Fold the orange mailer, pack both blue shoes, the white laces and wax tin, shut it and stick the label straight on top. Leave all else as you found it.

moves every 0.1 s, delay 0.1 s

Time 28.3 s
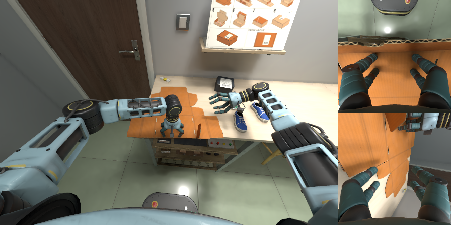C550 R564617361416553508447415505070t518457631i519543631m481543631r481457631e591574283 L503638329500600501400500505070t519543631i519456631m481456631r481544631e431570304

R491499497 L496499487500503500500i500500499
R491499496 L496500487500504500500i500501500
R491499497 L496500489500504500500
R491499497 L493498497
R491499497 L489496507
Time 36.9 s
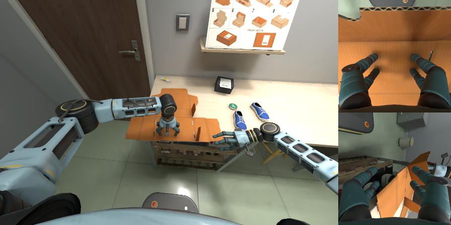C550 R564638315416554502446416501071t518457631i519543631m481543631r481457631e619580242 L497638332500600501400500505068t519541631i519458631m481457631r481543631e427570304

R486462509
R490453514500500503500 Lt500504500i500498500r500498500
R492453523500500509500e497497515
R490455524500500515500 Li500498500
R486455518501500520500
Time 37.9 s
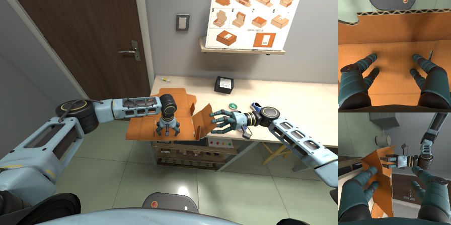C550 R549607324403524503476403501071t518456631i519543631m481543631r481455631e616583248 L497639332499600501400499504072t518544631i519456631m481457631r481543631e427570304

R462484501 Lt500501500
R488489500500500500500r500504500
R521490499500500495500r500501500 Lt500501500
R548489499499500486500r500499500
R561486501499500476500t501501500 Li500501500
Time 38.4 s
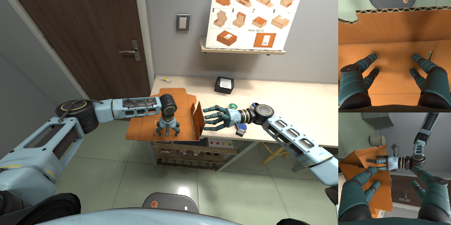C550 R544601325402521503479402500071t518456631i519543631m481543631r481458631e615584250 L497639332500600501400500504072t518544631i519455631m481457631r481543631e427570304

R548479508499500466500r500499500
R524473518499500458500t500500499
R494474528499500453500t499500500
R471480535499500452500 Lt500500501
R468488531500501461500e473482558 Li500501501e500512496
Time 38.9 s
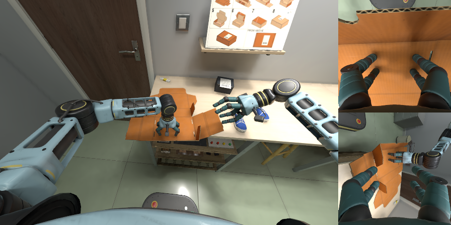C550 R555594330423563501437423501070t518457631i519543631m481543631r481457631e618572254 L497639332500600501400500504072t518544631i519456631m481457631r481543631e427570304

R477493520500502475500 Lm500499500e500526491
R489497509 Li500501500e502541485
Le504548480
Le508550476
Le512549474
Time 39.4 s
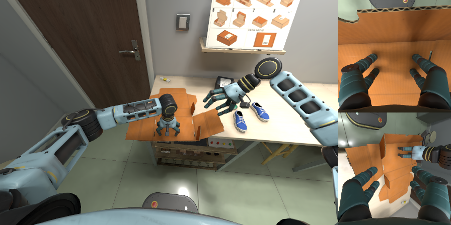C550 R549592336443582501418443503070t518457631i519543631m481543631r481457631e612567268 L498638331500600501400500505071t519544631i519457631m481457631r481543631e428578301

R488503505500500492500 L494495501t500499500e510537478
R469509515500500479500 L489474505e504517490
R450513525499499466500 L481455508501499497500e489498499
R438516531499500457500 L473444506502498492500r500501500e470484503
R436522531500500458500 L465449499503496483500m500501500e448486492
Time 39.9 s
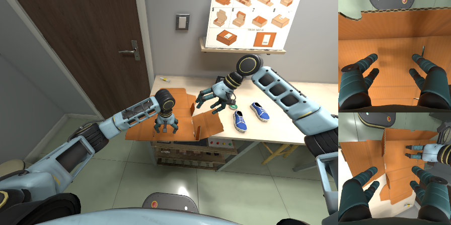C550 R540596341462592500408462503070t518457631i519543631m481543631r481457631e604566276 L494631333501600501400501505070t519543631i519457631m481456631r481542631e429590294

R440530527501500465500 L459459491505494472500
R448541520502500476500 L456469484506492464500
R457551514 L453476479506492459500e414507429
R468561509 L451479477506492458500
R479568505 L451481476505492457500
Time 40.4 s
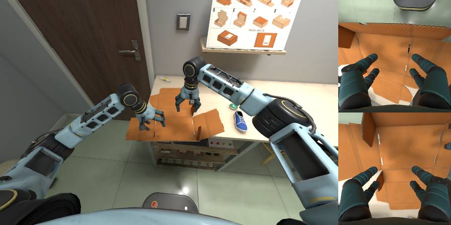C550 R521610350499600499400499503070t518457631i519543631m481543631r481457631e575561294 L480617329540591509409541497070t519543631i519457631m481457631r481543631e404588282

R489568502 L452481477504493457500e434467409
R495562500 L455481478504494458500e452466415
R499554499 L458483480503494459500e475485420
R501543499 L458488478503494460500
R501532499 L458499473502495465500
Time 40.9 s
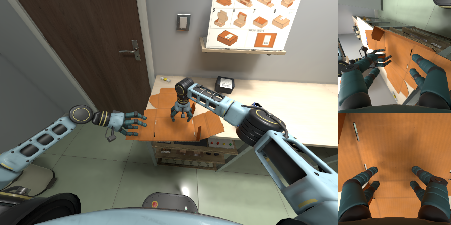C550 R517634352500600500400500503070t518457631i519543631m481543631r481457631e566571293 L464609321582555517445584494070t519543631i519457631m481457631r481543631e380580248

R501519499 L460515463502496476500
R501509498 L470532458
Rt501500500 L487550464
L500554475e516513477
Rr500501500 L505541486
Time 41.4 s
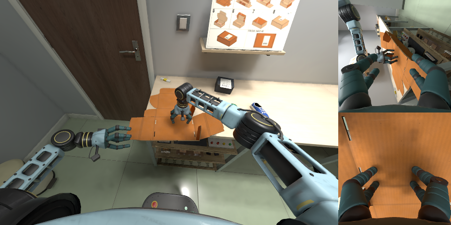C550 R517638353500600501400500503070t518457631i519543631m481543631r481456631e565574294 L452618309593531522470595494070t519543631i519457631m481457631r481543631e387590223

L504523493499500500500
L502508497
hold
hold
Rm500501500
Rr500502500
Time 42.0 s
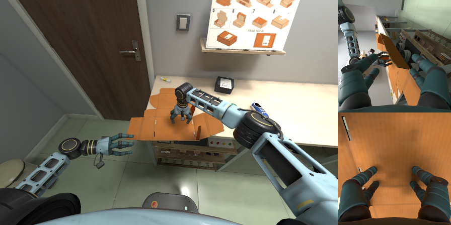C550 R517638353500600500400500503070t519457631i519543631m481543631r481456631e565573294 L453626306593531522470595493070t519543631i519457631m481457631r481543631e390592221

hold
L502500501
Rt500500501i500501501
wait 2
L524499500500498500500
L543498502
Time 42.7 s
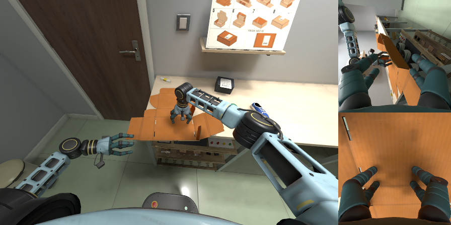C550 R517638353500600500400500503070t518457631i519543631m481543631r481457631e565573294 L454626306593531522470595493070t519543631i519457631m481457631r481543631e390592221

L543491514500500500500
L529484528500504500500
L516481541500509500500
Rr500499500 L514482547500512500500
L520485547500514501500
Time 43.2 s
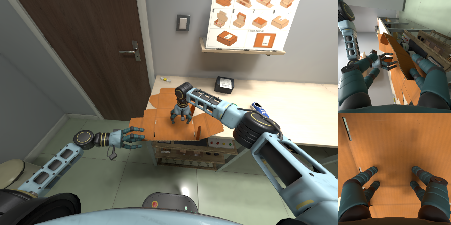C550 R517638353500600500400500503070t518457631i519543631m481543631r481458631e564573294 L466622314594530517470595494070t519543631i519457631m481457631r481543631e390596230

Ri500502500 L528488545501514501500
Rt501501500 L532490543501513501500
L535492539501510500500
L539494525
L543496508500503500500e518506523
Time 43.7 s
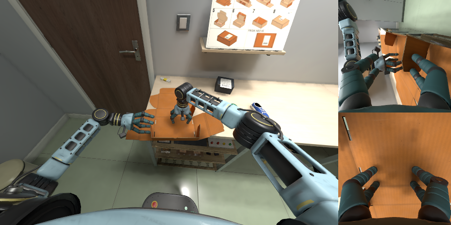C550 R517638352500600500400500503070t519457631i519543631m481544631r481457631e565573293 L476618331595531501469595500070t519543631i519457631m481457631r481544631e398601256

L542501488
L538505475
Ri500502501m500501501 L529509471
L521510473
Rr500499501 L513508482t500499499
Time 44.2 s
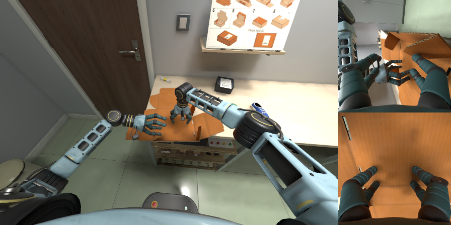C550 R517638352500600500400500502070t519457631i519543631m481544631r481457631e565573293 L490619325595531499469595500070t519544631i519457631m481457631r481543631e402604259

L505504492
Rt500500501 L493496511
L480490526
L467489533t500501500
R501507497 L457491530
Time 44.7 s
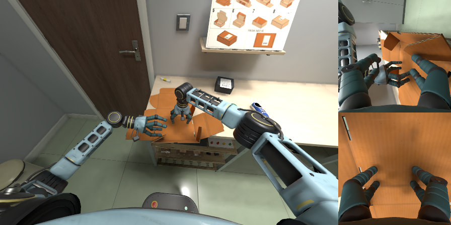C550 R517638353500600500400500502070t519457631i519543631m481544632r481457631e565573294 L489619327595531499469595500069t518542630i519457631m481457631r481543631e402604258

R500499487i500502500r500498500 L451496520500499502500
R498490474500499500500m500500499 L449499514500498503500
R497487458e533501494 L456500521501499506500t500500501
R496487447500498500500r500500499e534501493 L464499533501500508500
R496496447i500499500 L472497545501500509500
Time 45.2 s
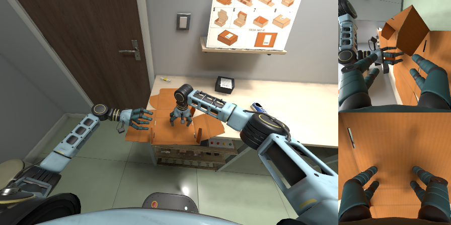C550 R516636344500600501400500502072t519457632i519545631m481543631r481456632e570574291 L471618335594534500466594500070t518543631i519457631m481457631r481543631e398600260

R497506455t500500499 L476497552500500510500
R498514471r500501500 L477497555500500511500
R499517483 L477497555500500511500
R500514492 L477497555500500511500
L478497552500500511500
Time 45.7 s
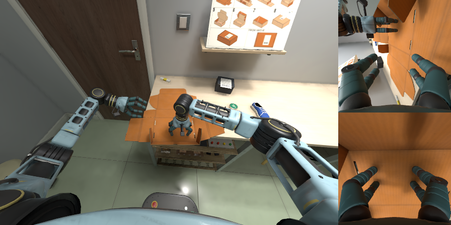C550 R514638331500600501400500501071t519457631i519544631m481543631r481456631e578577289 L459617358589547500453589501070t518543631i519457631m481457631r481543631e406591281

L485498538
L492499522500500506500
Rm500500501
Rr500501501
Rt500500501
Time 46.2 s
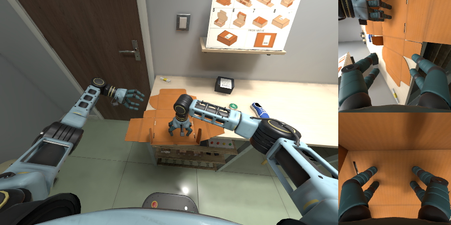C550 R514638331500600501400500501071t519457631i519544631m481543631r481456631e578577289 L455617368585553499447585501070t518543631i519457631m481457631r481543631e412584292

hold
Rm500501501
hold
L502500499
hold
Rr500502500
Rm500501500
L501499499
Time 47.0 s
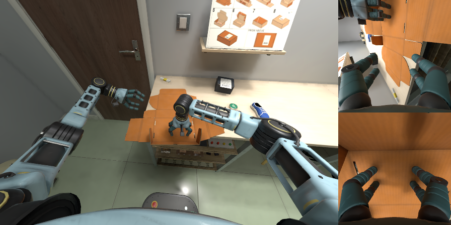C550 R514638331500600501400500501071t519457631i519543631m481543631r481456631e578577289 L455617368585553499447585501070t518543631i519457631m481457631r481543631e412584292

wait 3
R501508497505499499500m500501500 L501504496505500499500
R501508496511499499500 L501509492511500498500
R501509495516499498500i500499500 L501512489516500498500
R501509495518499498500i500499500 L500514487518500498500
R501509495519499498500 L501514488518499498500e483518472
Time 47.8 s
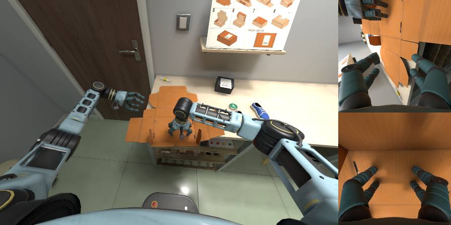C550 R514638331501599512400501501071t519457631i519544631m481543631r481457631e580577289 L455619366586552505448585510070t518543631i519457631m481457631r481543631e409587288

R501509496518499499500 L502514490518499499500
R502509497513500499500t500500499m500502501 L509516493513500499500
L516516497509500499500
R502508500503500500500 L524512500
L528505500
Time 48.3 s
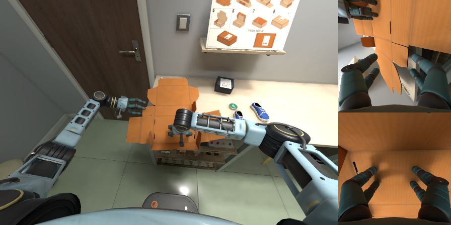C550 R514638330502595531400502501071t518456630i519543631m481543631r481457631e584578287 L458625364586548515450582526070t518543631i519457631m481457631r481543631e405594279

Rt500501501i500499501 L524488496500501497500
L519472490500502494500
L518460487500503491500
L521457486500503490500
L530461488500504489500
